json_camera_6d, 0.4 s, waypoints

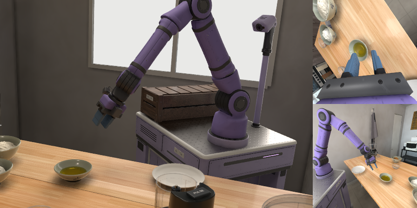R -212 70 1313, -57 80 18, 62 27 74, 34. Camera 1513, 6 -96 -25
{"arm": {"position": [-0.212, 0.070, 1.313], "rotation": [-0.541, -0.535, 0.649, 0.616, 0.273, 0.739], "gripper": 0.034}}

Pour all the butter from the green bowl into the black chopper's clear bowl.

{"arm": {"position": [-0.234, 0.156, 1.292], "rotation": [-0.627, -0.275, 0.729, 0.643, 0.346, 0.683], "gripper": 0.034}}
